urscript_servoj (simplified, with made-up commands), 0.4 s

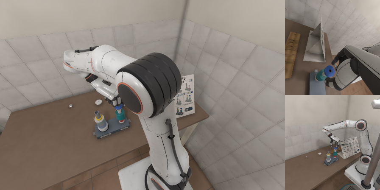R joints -24 13 97 -64 127 105, 476 87 230, 1 0 -100, -57 -82 0, 38, tips 21 25 176, 22 108 178, 9 62 105, -14 58 88, -31 56 82. Torso joints 519. Base. Camera 16 125 737, 64 -28 -71, -40 -92 0
servoj([-0.4137, 0.2232, 1.6963, -1.1180, 2.2227, 1.8293])
rq_move(184)
set_thumb([0.021, 0.025, 0.176])
set_index([0.022, 0.108, 0.178])
set_middle([0.009, 0.062, 0.105])
set_ring([-0.014, 0.058, 0.088])
set_little([-0.031, 0.056, 0.082])
set_torso([0.519])
set_base([0.000, 0.000, 0.0000])

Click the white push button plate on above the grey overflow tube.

servoj([-0.4979, 0.2624, 1.6110, -1.2080, 1.9901, 1.5255])
rq_move(182)
set_index([0.022, 0.109, 0.178])
set_ring([-0.014, 0.058, 0.092])
set_little([-0.030, 0.055, 0.085])
set_base([0.000, 0.000, -0.0002])
